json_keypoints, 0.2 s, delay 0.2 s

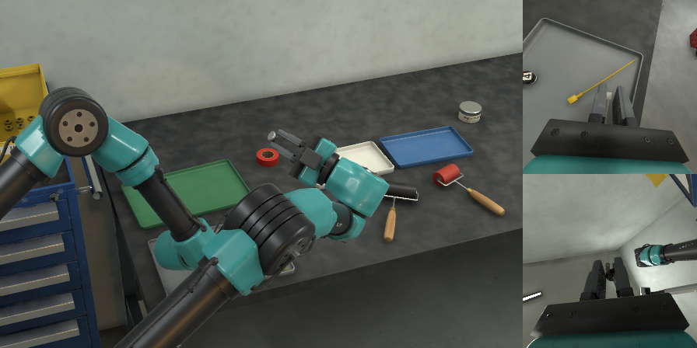R 715 -116 356, -20 93 31, -69 9 -71, 17. L 667 -63 26, 75 -29 -59, -36 -93 0, 13. Camera -371 -920 1291, 63 49 -60, 62 -78 1
{"right": {"points": [738.8, -227.7, 319.1, 727.8, -117.7, 369.1, 702.1, -114.4, 342.6]}, "left": {"points": [576.6, -28.3, 97.5, 660.8, -78.6, 26.4, 672.9, -47.4, 26.5]}}

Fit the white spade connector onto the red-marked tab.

{"right": {"points": [738.9, -227.7, 319.1, 721.9, -116.9, 363.0, 708.0, -115.2, 348.7]}, "left": {"points": [576.9, -28.4, 97.5, 663.4, -72.6, 26.4, 670.8, -53.5, 26.4]}}
